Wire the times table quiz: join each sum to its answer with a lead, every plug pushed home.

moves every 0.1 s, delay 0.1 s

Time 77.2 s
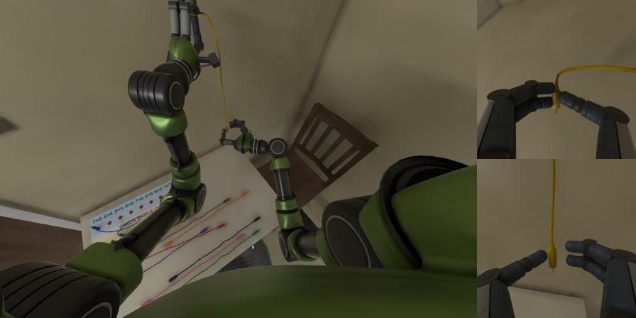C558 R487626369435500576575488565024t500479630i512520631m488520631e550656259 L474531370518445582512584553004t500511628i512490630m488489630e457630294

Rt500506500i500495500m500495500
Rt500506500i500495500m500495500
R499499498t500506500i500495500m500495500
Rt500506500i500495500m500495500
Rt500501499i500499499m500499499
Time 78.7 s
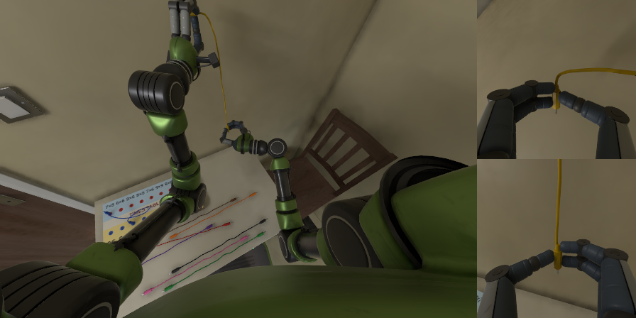C558 R487626369435500576575488565005t500490628i512512630m488512630e550656259 L474531370518445582512584553004t500511628i512490630m488489630e457630294

B500500574
B500500579
B500500582
B500501584
B500501584
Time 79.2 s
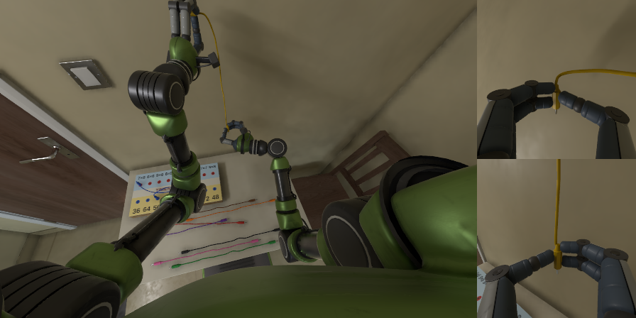C558 R487626369435500576575488565005t500490628i512512630m488512630e548656260 L474531370518445582512584553004t500511628i512490630m488489630e455630292

B500501582
B500501579
B500501574
B500500568
B500500561
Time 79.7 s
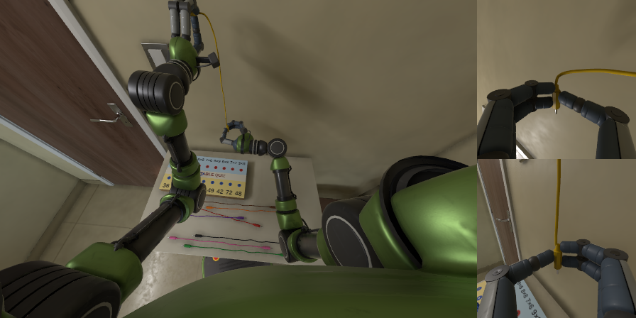C558 R487626369435500576575488565005t500490628i512512630m488512630e549656260 L474531370518445582512584553004t500511628i512490630m488489630e456630293

B500500553
B500500543
R500499499 B500500532
B500500521
B500500510
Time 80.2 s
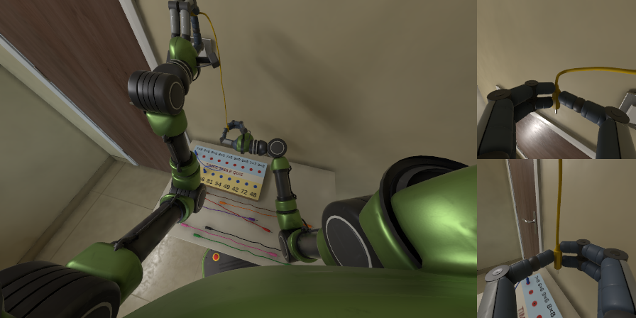C558 R487626369435500576575488565005t500490628i512512630m488512630e550656259 L474531370518445582512584553004t500511628i512490630m488489630e458630294

hold
hold
hold
hold
hold
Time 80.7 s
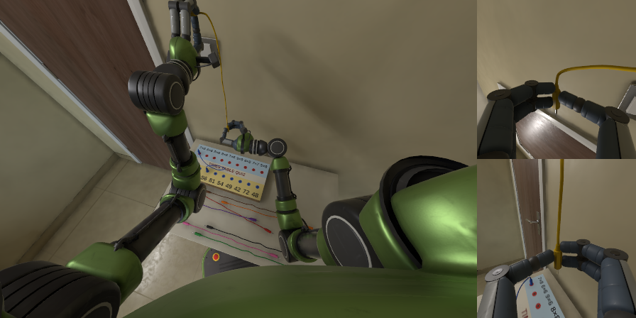C558 R487626369435500576575488565005t500490628i512512630m488512630e550656259 L474531370518445582512584553004t500511628i512490630m488489630e457630294

R498494498 L486509507499501498500
R496491498 L473520517497502496500
R493497497500499500500 L456533526495503493500
R490507497499497500500 L446541529494503491500
R489516497499496500500 L441548527493504489500
R490519497499495500500 L441551522493504487500
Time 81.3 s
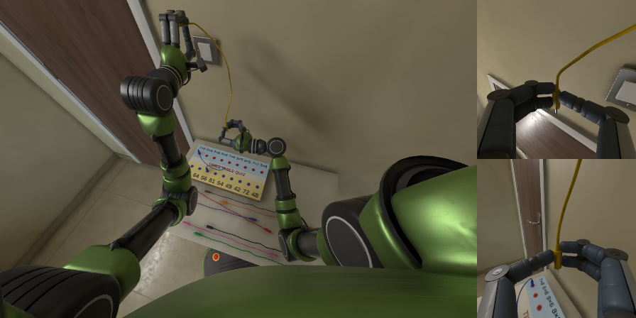C558 R485625368434500575575488566005t500490628i512512630m488512630e549656259 L464540377517448584518585549004t500511628i512490630m488489630e448634291

R491521497499495499500 L442553515492505486500
R492521497499495499500 L444554509491505485500
R493522498499495499500 L446555502490506485500
R493522498499495500500 L449556495490506484500
R493522498499496500500 L453557488490506484500
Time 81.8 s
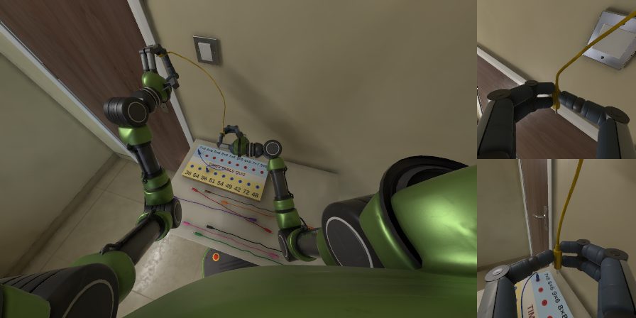C558 R482634368429502570570489571005t500490628i512512630m488512630e550656260 L441562384514455588537585537004t500511628i512490630m488489630e435642279

R492522498499496500500 L456557482489506483500
R492522498499496499500 L461557477489506482500
R493522498499495499500 L464556472488506482500
R493523499 L468556469488507482500
R493523499499496500500 L472555466488507482500
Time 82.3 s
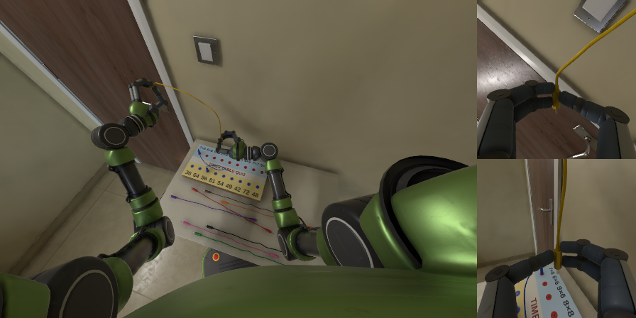C558 R478643367425503566565490575005t500490628i512512630m488512630e549656261 L423585378512466593559578520004t500511628i512490630m488489630e429649264

R493523499499496500500 L476556464488507481500
R493522499499496500500 L479556463488507481500
R493523499499496499500 L483556462488507480500
R493523499499496499500 L487556462488507480500
R493523499499496499500 L492556463488507480500
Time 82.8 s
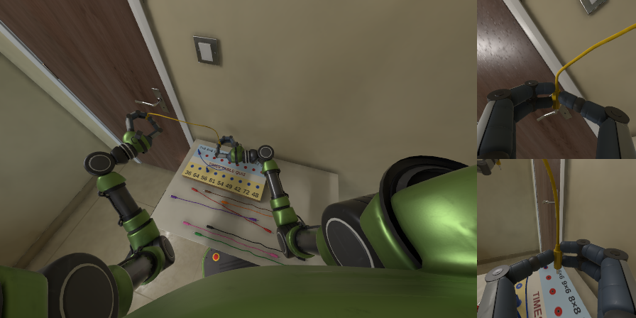C558 R475652367421504562561490579005t500490628i512512630m488512630e549656263 L413609365515479597579561501004t500511628i512490630m488489630e431654248

R493523500499496500500 L496557465488508480500
R493522500499496500500 L500557467487508480500
R493523500499496500500 L504558469487508480500
R493523500499496499500 L510559473487508480500
R492523500499496499500 L516560477487508480500
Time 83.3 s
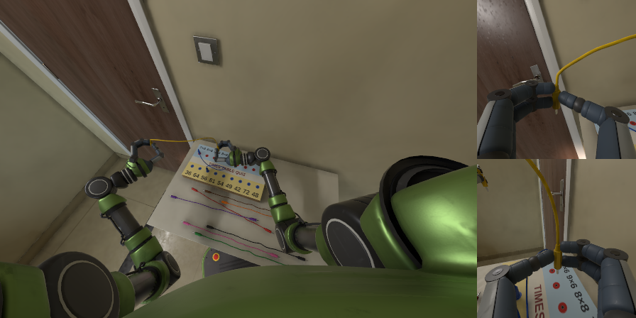C558 R472663367418505557556491582005t500490628i512512630m488512630e548655267 L411635350522493597593533482004t500511628i512490630m488489630e439656235

R492522501500496499500 L522562482488507481500
R492523501500496500500 L528565487490506484500
R492523502 L536569493493504489500
R492523502499498500500 L542571499
R492520503 L541565504
